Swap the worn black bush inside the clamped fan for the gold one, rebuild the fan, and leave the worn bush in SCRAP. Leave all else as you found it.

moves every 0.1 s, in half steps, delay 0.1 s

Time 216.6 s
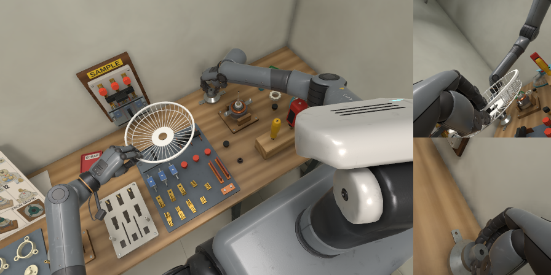C560 R485719438500600500411500546022t517527623i525566624m506564624r487541563e569648369 L429676336543573553454568443000t517458623i524446624m506449624r486457557e428659217

R504434496t501510498i499492498m500495499r500500497
R507420491e537466515
R515414485t502512497r500501497
R524414478498498500500t502514497i499491498m500494498
R534416467t502515497r500501498
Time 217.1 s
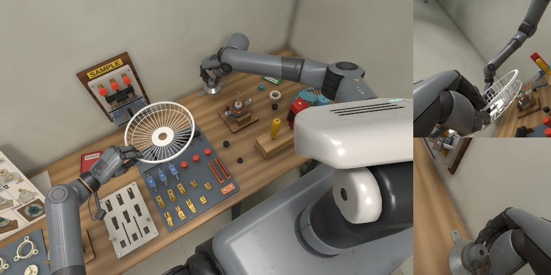C560 R487699436500600501411500546022t516526623i525565625m506563624r487541559e578641373 L429676336543573553454568443000t517458623i524446624m506449624r486457557e428659217

R541416459500496500500r500501498
R550424452t502515496
R556428446498498500500
R560436441498498500500
R562444441498496500500e574454476
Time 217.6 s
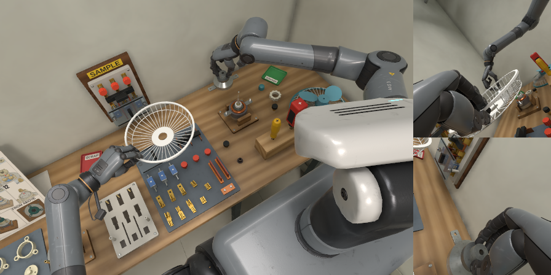C560 R499678423500600501410499544021t516527623i525566625m506563625r486542556e598632371 L429676336543573553454568443000t517458623i524446624m506449624r486457557e428659217

R556462448e566458473
R545482456e554464474
R530510470e533484481
R517530483
R508536493
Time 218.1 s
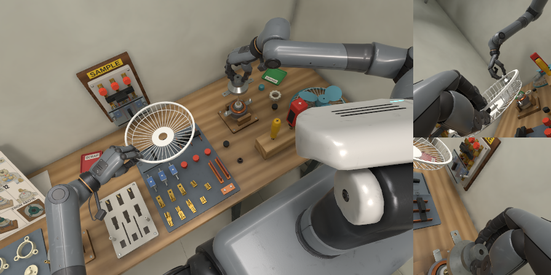C560 R511674411500600501409500542021t516527623i525566625m506563625r486542556e615623364 L430676335543573553454568443000t517458623i524446624m506449624r486457557e428659217

R502536500
R500532500
R500532498
R500530500500498500500
R500528500
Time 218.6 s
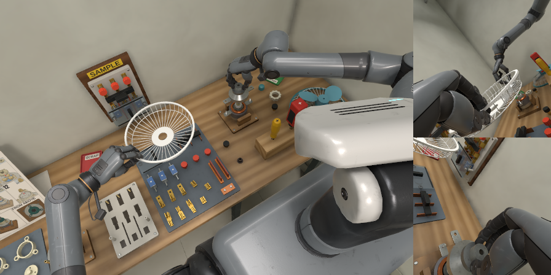C560 R512683411500600500409500542021t516527623i525566625m506563625r486542556e615627363 L429676336543573553454568443000t517458623i524446624m506449624r486457557e428659217

R500516500
R500504498
hold
hold
hold
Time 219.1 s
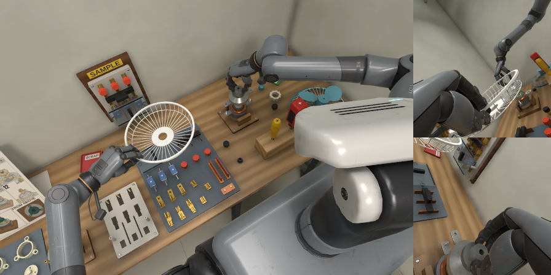C560 R512687411500600500409500542021t516527623i525566625m506563625r486542556e615629363 L429676336543573553454568443000t517458623i524446624m506449624r486457557e428659217

hold
R500516500
R500534500500502500500
R502544500
R502542500
R500538500
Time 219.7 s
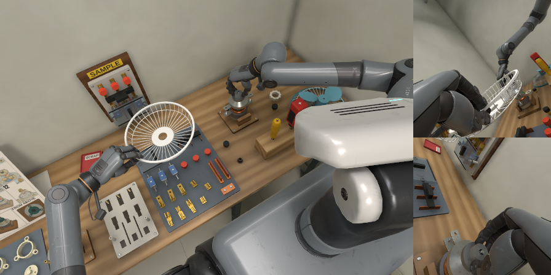C560 R512694411500600500409500542021t516527623i525566625m506563625r486542556e614632363 L429676336543573553454568443000t517458623i524446624m506449624r486457557e428659217

R500532500
R502520500500502500500
hold
hold
hold
hold
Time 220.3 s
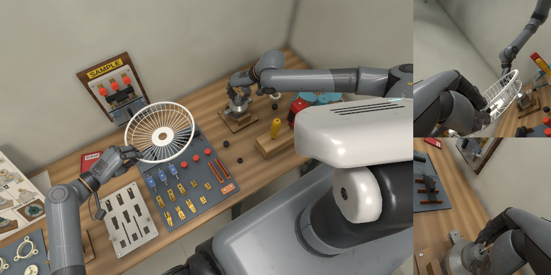C560 R512700411500600500410500543021t516527623i525566625m506563624r486542556e613636362 L429676336543573553454568443000t517458623i524446624m506449624r486457557e428659217

R500506500
R500514498
R500516500
R500512500
R500506500
hold
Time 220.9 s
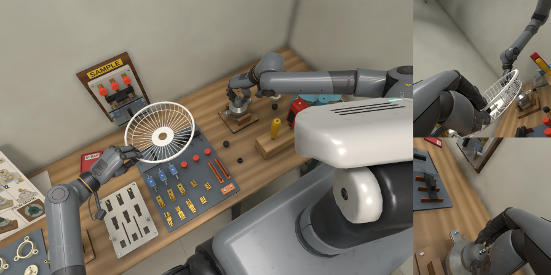C560 R512703411500600500410500543021t516526623i525565625m506563624r486542556e613637362 L430676335543573553454568443000t517458623i524446624m506449624r486457557e428659217

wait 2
Rt501508498i500495498m500498499
Rt500501500i500501500m500500501
Rt500499500m500501500
R502500500t500499500i500502500m500502500
R502484500t500498499i500503500m500502499
R502462500t500498500i500503500m500503500
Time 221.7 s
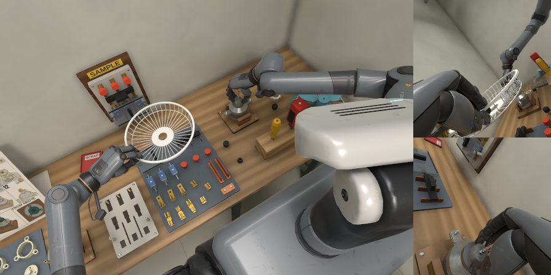C560 R512702411500600500410500543025t516524623i525567625m506565625r486542556e613637362 L429676336543573553454568443000t517458623i524446624m506449624r486457557e428659217

R500450498t500492500i501509500m500510500r500499504
R500448498t501489500i501512500m500514500r500498506
R500450500t501492500i501509500r500498507
R502452502500498500500t500497500m500506500r500499506e506468504
R511464511500496500500r500500504
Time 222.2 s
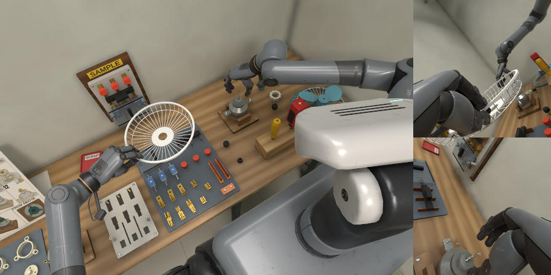C560 R512689411500600500410500543048t517514623i526579625m506578624r487540563e614631363 L429676335543573553454568443000t517458623i524446624m506449624r486457557e428659217

R524480520500494500500
R541502535500492500500r500500501
R556522548500488500500r500500501
R564532545500484500500
R569536535500484500500
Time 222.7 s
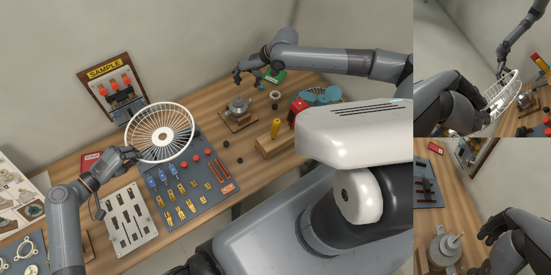C560 R522688419500600500406500535049t516514623i526579625m506579624r487540566e617626362 L429676335543573553454568443000t517458623i524446624m506449624r486457557e428659217

R577538516500482500500
R580540498500482500500
R579542484500482500500
R572546476500482500500
R554554478500484500500
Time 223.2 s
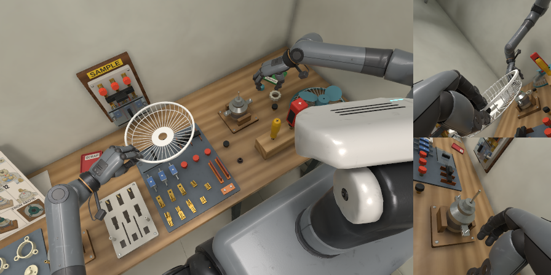C560 R543700421500600500402500519049t516514623i526579625m506579624r487540567e623624357 L430676336543573553454568443000t517458623i524446624m506449624r486457557e428659217

R541564481500486498500
R523564488498490498500
R510558495498492500500
R504534498
hold
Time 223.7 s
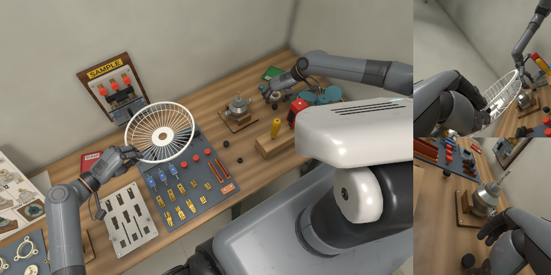C560 R551716417500600499400500508049t516514623i526579625m506579624r487540567e625630355 L429676336543573553454568443000t517458623i524446624m506449624r486457557e428659217

R500500500
hold
R500502500t500503500i500497500m500497500
R500518500t500509500i499492500m500492500
R498534500t500512500i499488500m500488500e490516505
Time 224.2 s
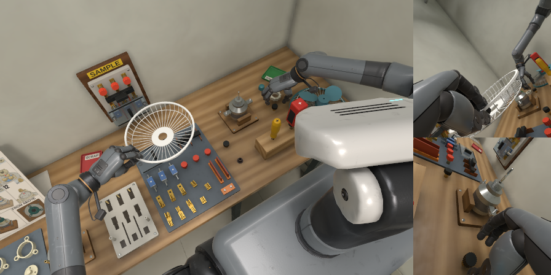C560 R551718417500600500400500508043t516517623i526576625m506576624r487540567e624632355 L429676336543573553454568443000t517458623i524446624m506449624r486457557e428659217

R498540500t500511500i499487500m500488500e486518507
R498536502t500510500m500489500
R500522500t500508500i499493499m500495500
Rt500502500m500496500
Rt501502499i500496499m500498499
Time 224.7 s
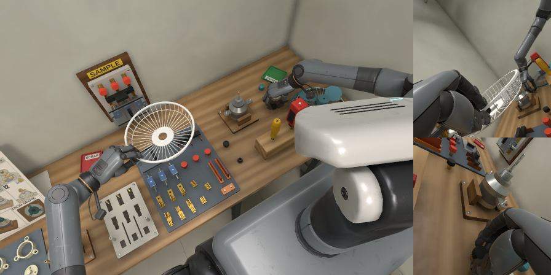C560 R551725417500600500400500508018t516529624i525564625m506563625r487540567e622636356 L429676336543573553454568443000t517458623i524446624m506449624r486457557e428659217

Rt502508497i499494498m500496498r500500497
Rt502514495i499492497m500494497
Ri499493498m500495498r500500497
R500496500t501514496i499491498m500494498r500500497
R500478500r500500497
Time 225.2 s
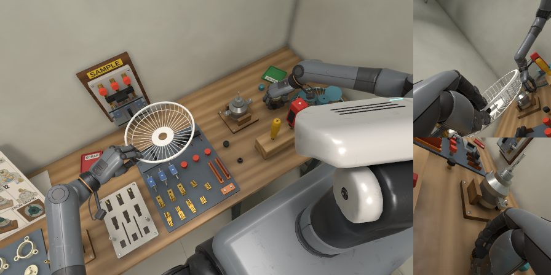C560 R551725417500600500400500509016t517529623i525563624m506562624r487540563e622636356 L429676336543573553454568443000t517458623i524446624m506449624r486457557e428659217

R500460500r500500497
R494444500r500500497
R486436499
R470434500r500501497
R454438500
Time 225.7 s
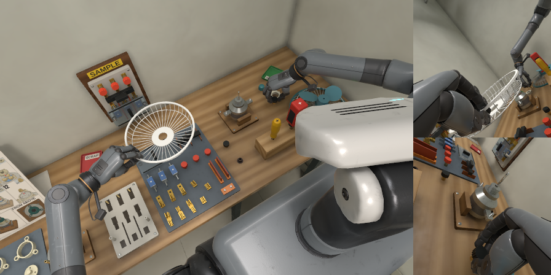C560 R549712417500600500400500509016t516529623i525562625m506562624r487540559e624630355 L430676336543573553454568443000t517458623i524446624m506449624r486457557e428659217

R436442501500508500500
R424448500500518500500r500501499
R424458500500520500500
R432472499502520500500
R450492500502516500500
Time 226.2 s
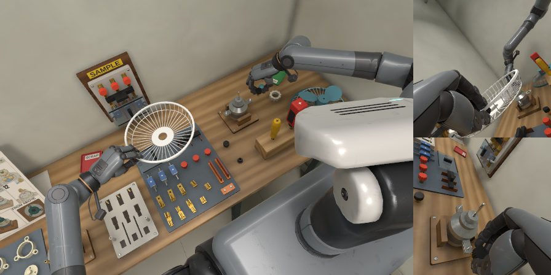C560 R529697418500600500403500522016t516529623i525562625m506562624r487542557e619627360 L429676336543573553454568443000t517458623i524446624m506449624r486457557e428659217

R470512500500510500500
R488524501500506500500
R498530498
R500530498
R500528500500500502500
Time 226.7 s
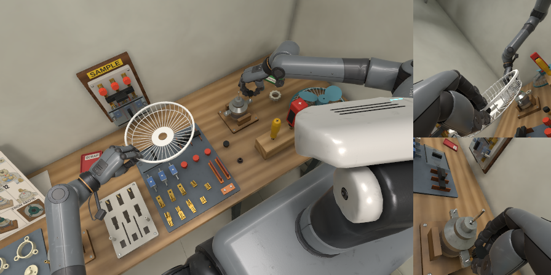C560 R524703417501600500404500527016t516529623i525562625m506562624r487542557e617631361 L430676336543573553454568443000t517458623i524446624m506449624r486457557e428659217

R502518500
hold
hold
hold
R500502500e498492504
R500506500500504500500e500494502
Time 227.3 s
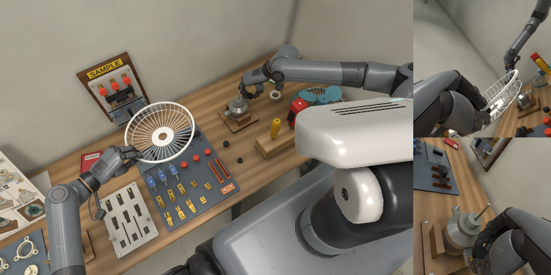C560 R525706417500600500404500527016t516529623i525562625m506562624r487542557e616632361 L430676336543573553454568443000t517458623i524446624m506449624r486457557e428659217

R500508502500516498500
R500506500500528500500
R500506500500534500500
R500506500500536500500
R500506500500534500500
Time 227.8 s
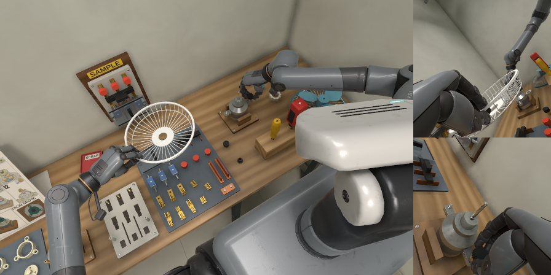C560 R524707418500600500412500547016t516529623i525561625m506561624r487542557e617633360 L430676335543573553454568443000t517458623i524446624m506449624r486457557e428659217

R500504500500532500500
R500504500500522500500
hold
hold
R508504495t503511497i500494498m500496498r500501500
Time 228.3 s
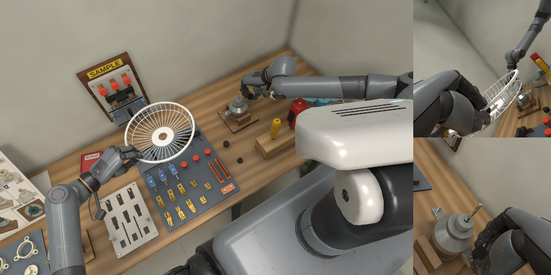C560 R524707418500600500422500563016t515529623i525561625m506561624r487542557e618637358 L430676335543573553454568443000t517458623i524446624m506449624r486457557e428659217

R515502493t501504499i500498499m500499499r500501500
R528502502t500499500i500499500m500499500r500499500
R537502515t499497501i500499500m500499500r500499500
R524504526t499496500i500498499m500500499
R500506530 L506498502
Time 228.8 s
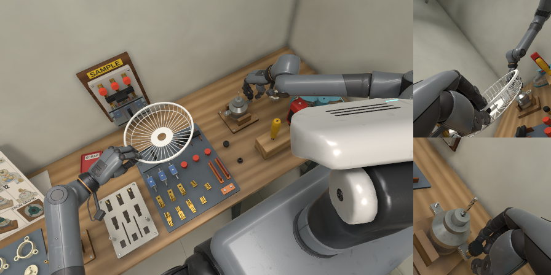C560 R528706419500600501422499563021t516528623i526570626m506562624r487542557e620635357 L429676335543573553454568443000t517458623i524446624m506449624r486457557e428659217

R475502520t500500499m500502500
R460498505t500501500i500501499m500503500r500499502
R459498483t501500501i500502500m500503501r500499505 L496500496
R467498468r500499505
R479500456t507504500r500500505
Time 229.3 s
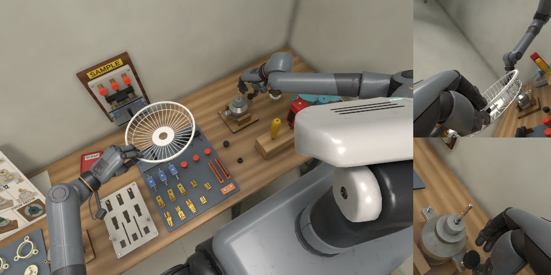C560 R523707421501600500423500563028t509521623i525566624m506566624r487541560e616638360 L430676336543573553454568443000t517458623i524446624m506449624r486457557e428659217

R488500451t510509500r500500503 L498500496
R507498463t509511499 L494500496
R528504474t502504500
R539508487t499500500
R546508502i499491498 L504498500
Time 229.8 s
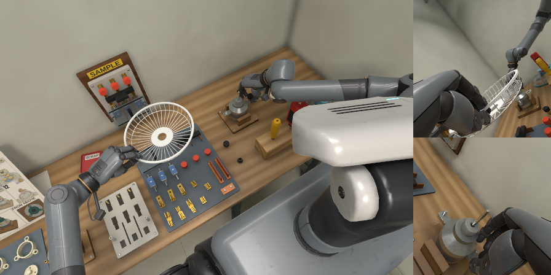C560 R524706414499600501422499563026t519529623i526572625m506570626r487541564e620638357 L429676335543573553454568443000t517458623i524446624m506449624r486457557e428659217

R540506525t498499500i500497499m500492498
R529508538t499499500i500499500m500487497 L504498504
R517508543m500487496
R497506536i499491499m500496499 L506498506
R473500520i499493499m500501500 L504498502
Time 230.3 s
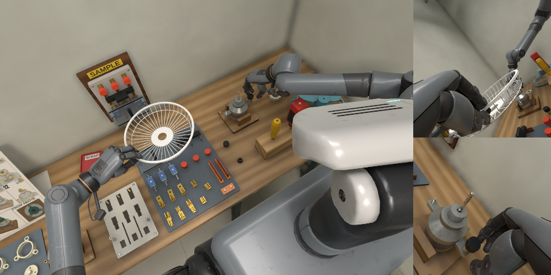C560 R529707421500600500422500563022t517527623i525568625m506563623r487541564e620635357 L429676336543573553454568443000t517458623i524446624m506449624r486457557e428659217

R458498501i500499500m500503501r500500501 L498498496
R456498481m500503501r500500502 L493500492
R466498469i500502500e492508503
R477498456t506505500
R488498451t511510500 L498500496
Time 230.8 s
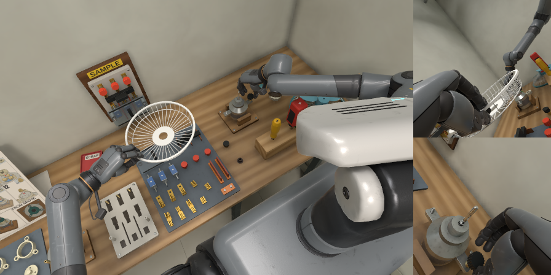C560 R522707418500600500422500563031t512519624i525566625m506567625r487541565e616639359 L430676336543573553454568443000t517458623i524446624m506449624r486457557e428659217

R509498465t509512499
R528504474t502503500
R539508487t499499500 L502498500
R546510502t497498500i499491499 L504496502
R540506525m500493498
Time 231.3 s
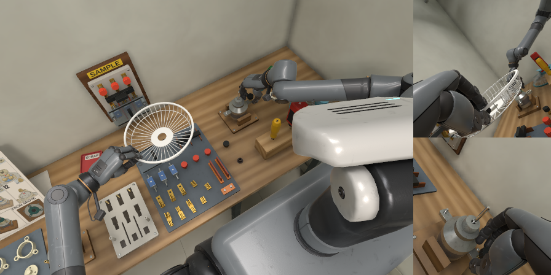C560 R525706414499600501422499563027t518528624i525568625m506575626r487541566e621636357 L429676335543573553454568443000t517458623i524446624m506449624r486457557e428659216

R531506538i500499500m500488497 L504498502
R517506543i500495499m500488497
R499506536i499492498m500497499 L506498504
R475502520i499493498m500501500
R460498501i500499500m500503501r500500501 L498500498
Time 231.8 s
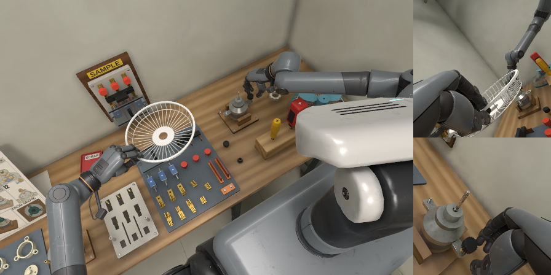C560 R528707423500600500422500563021t516527623i525566624m506564624r487541566e619635358 L430676336543573553454568443000t517458623i524446624m506449624r486457557e428659217

R456498481i500501501 L494500494
R466498471i500502501
R477498458t506505500 L500500496
R488498451t511509500 L498500496
R507496463t509511499
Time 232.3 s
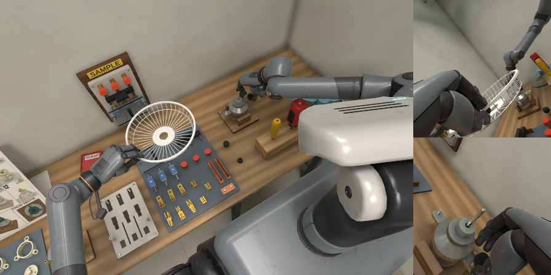C560 R521707416500600500422500563028t514522624i525567625m506567625r487541566e616639359 L430676336543573553454568443000t517458623i524446624m506449624r486457557e428659217

R528504472t503505499
R539510487t499500500
R544510505i499491498 L504498500
R540506523t498498501m500493499 L504498500
R531506536t499499500i500499499m500488497 L504498502
